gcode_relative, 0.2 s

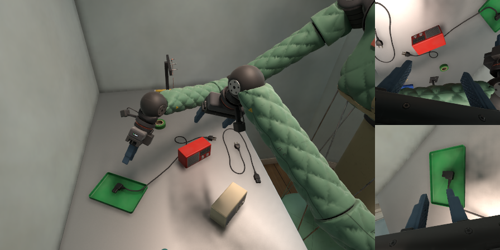R 988 -67 142, 53 28 -80, -32 -81 -49, 32. L 706 -36 277, 23 -44 -87, 94 -13 31, 88. Camera 921 523 743, -18 -75 -63, -97 23 0

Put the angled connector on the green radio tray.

M2
